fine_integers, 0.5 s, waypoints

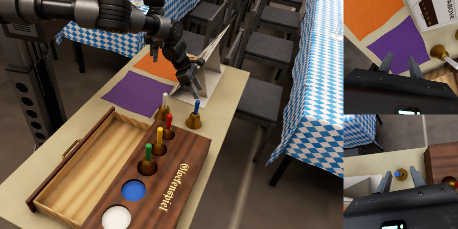R 736 -136 211, 56 -6 -83, -11 -99 0, 50. L 496 91 195, 0 0 -100, 50 -87 0, 43. Base. Camera 729 -1029 922, -7 72 -69, 98 18 8
73559,-13587,21130,29670,-1665,9138,4967,49630,9112,19519,30327,8155,-46,4251,0,0,0

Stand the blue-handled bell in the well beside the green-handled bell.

75487,-11075,17142,30048,75,9373,4967,49627,9116,19514,30320,8148,-58,4251,3,0,0
